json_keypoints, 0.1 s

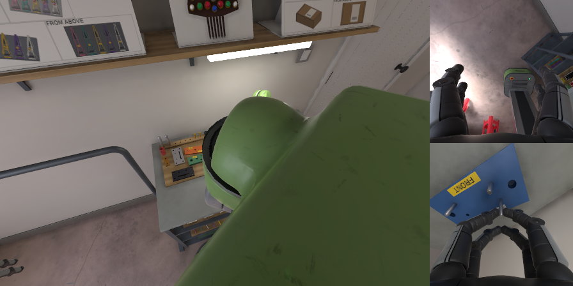R 193 -856 899, 2 -30 -95, 100 1 2, 3, tips 18 -10 146, 18 9 147, -18 6 146, -18 -6 146. L 595 283 1024, 0 0 -100, 0 -100 0, 126, tips 18 74 147, 18 -74 147, -18 -74 147, -18 74 147. Base. Head -61 51. Camera 70 -69 1617, 30 -55 -78, -88 -48 0
{"right": {"points": [190.6, -820.1, 1013.7, 181.3, -856.0, 899.0, 204.3, -855.7, 899.3], "thumb": [18.4, -9.6, 146.2], "index": [18.4, 9.4, 146.7], "middle": [-18.4, 5.5, 145.8], "ring": [-18.4, -6.2, 145.6]}, "left": {"points": [595.5, 283.2, 1143.7, 595.3, 210.3, 1023.6, 595.4, 356.4, 1023.8], "thumb": [18.4, 74.0, 146.6], "index": [18.4, -74.1, 146.5], "middle": [-18.4, -74.1, 146.5], "ring": [-18.4, 74.1, 146.5]}, "base": [0.0, 0.0, 0.000], "head": [-1.069, 0.888]}

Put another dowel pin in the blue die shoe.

{"right": {"points": [191.1, -820.5, 1010.3, 183.3, -856.4, 895.7, 203.3, -856.2, 896.0], "thumb": [18.4, -2.0, 143.5], "index": [18.4, -1.6, 142.5], "middle": [-18.4, -3.4, 141.8], "ring": [-18.4, 1.6, 141.7]}, "left": {"points": [595.5, 283.1, 1143.5, 595.5, 210.3, 1023.4, 595.5, 356.4, 1023.7]}, "base": [-0.1, -0.1, 0.000]}
